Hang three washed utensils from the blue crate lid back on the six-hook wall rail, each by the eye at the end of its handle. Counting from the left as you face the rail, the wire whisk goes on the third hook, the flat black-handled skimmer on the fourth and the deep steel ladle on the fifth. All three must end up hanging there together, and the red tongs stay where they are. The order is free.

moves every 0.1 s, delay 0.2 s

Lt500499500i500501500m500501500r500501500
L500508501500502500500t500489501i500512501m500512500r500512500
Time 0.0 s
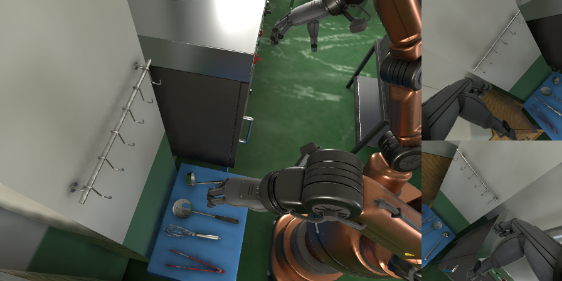C561 R551616384501600500403501523081t513490603i518589604m503590605r489590602e625626376 L514629291500600499597500477080t513510603i518411604m503411605r489410602e596628267

L501521502499506499500t500488501i500514501r500512500
L501537504498511498500t500486500i500513500m500512500r500511500
R501499499 L499551505498516498500t500488500i500511500m500512500r500512500
L498559507498519499500t500489500i500505500m500512500r500512500
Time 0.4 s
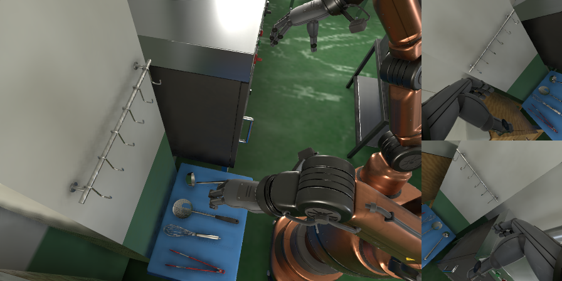C561 R551616385501600500403501523081t513490603i518589604m503590605r489590602e625626376 L514635292501600498596499471065t513500604i518424605m503421605r489421602e599627264

L497562508498519499500t500494500i500505500m500505500r500505500
L495562508498519499500t500499500i500501500r500504500
L494561508499519499500t500491499i500506499m500502499
L492561508499519500500t500501500i500501500m500501500
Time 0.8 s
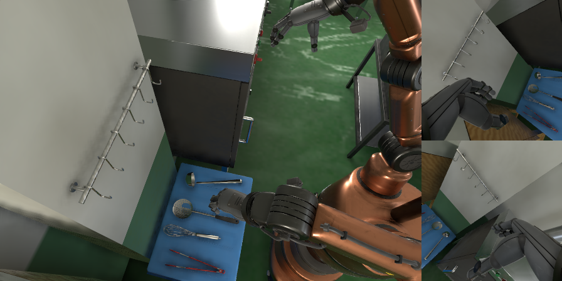C561 R551616384501600500403501523081t513490603i518589604m503590605r489590602e625626376 L513661295502600494584495446044t513489604i518432605m503432605r490432602e602626256

L491561508499519501500t500490499i500506500m500504500
L489560508500520501500t500502500i500500501m500501500
L488559509501520502500
L486559509501519503500i500498500
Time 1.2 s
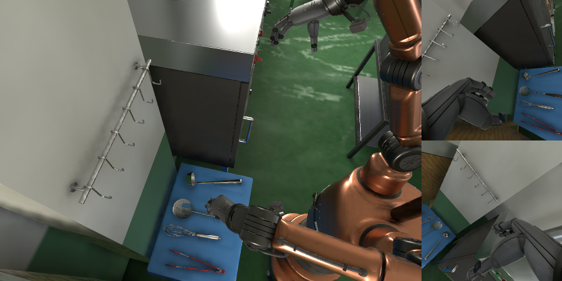C561 R551616384501600500403501523081t513490603i518589604m503590605r489590602e625626376 L509688298500600492565494424035t513483604i518436605m503434605r490434602e595631254

L485559509501519503500
L483559509501520503500
L482558509502520504500
L480557510503519504500
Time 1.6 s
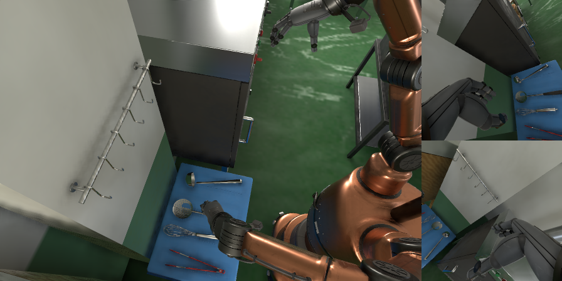C561 R551616384501600500403501523081t513490603i518589604m503590605r489590602e625626376 L502714302494600494540497408039t513486604i518435605m503434605r490434602e581643252

L479556510503518504500
L479552510503517505500
L481546508503515505500
L485536507503512504500
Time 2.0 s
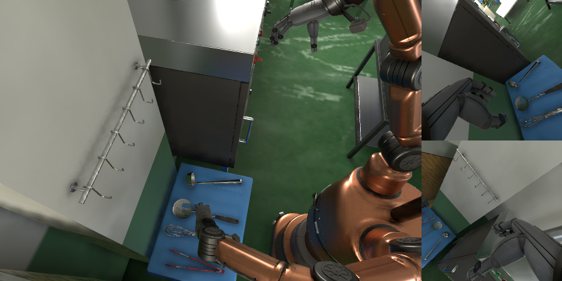C561 R551616384501600500403501523081t513490603i518589604m503590605r489590602e625626376 L493740307488599500512502401040t513487604i518435605m503434605r490434602e566666253

L489525505502509503500
L493514503501505502500
L497505501
hold
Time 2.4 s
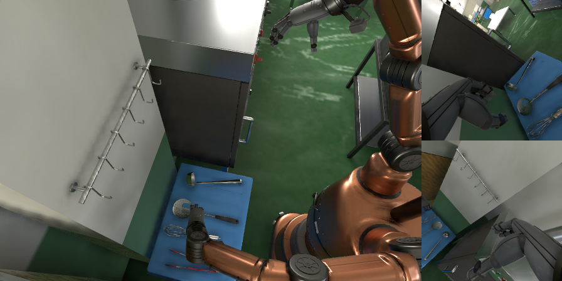C561 R551616384501600500403501523081t513490603i518589604m503590605r489590602e625626376 L487754310484598506495506400040t513487604i518435605m503434605r490434602e559686259

L501499500
hold
hold
R500501500 L500501500
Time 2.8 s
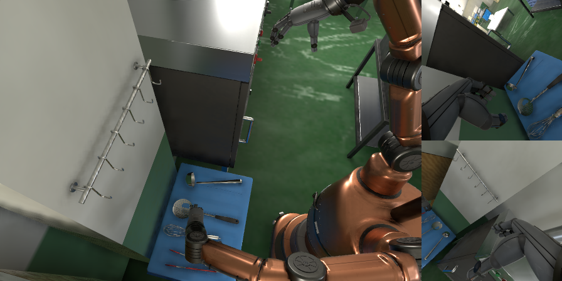C561 R551616384501600500403501523081t513490603i518589604m503590605r489590602e625626376 L486754310483598507494506400040t513487604i518435605m503434605r490434602e558689260

R501504500e500504500 L500504500e500505500
R501508500e499509499 L500508500e500509500
R500512500e499514499 L501512500e500513500
R500516499e499517500 L500515500e500516500
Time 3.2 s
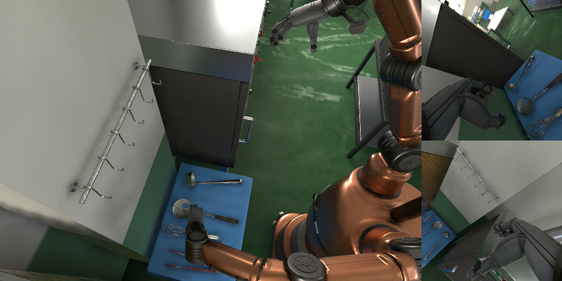C561 R551618384501600500403501523081t513490603i518589604m503590605r489590602e626627376 L486756310483598507495506400040t513487604i518435605m503434605r490434602e558689260

R501520500e502520501 L500520500e500520500
R501523500e506520504 L501523500e500523500
R501525500e509518506 L501524500e500523500
R501524500e507518504 L500523500e500522501
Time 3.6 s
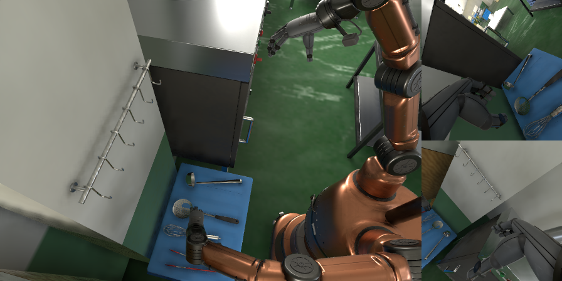C561 R551626384501600500403501523081t513490603i518589604m503590605r489590602e626634376 L486764310483598507495506400040t513487604i518435605m503434605r490434602e558697260

R501521500e502520501 L500521500e500521501
R500519500e499521499 L500520500e500520500
R500520500e499520500 L500520500e500520500
R500521500e501520501 L501520500e500521500
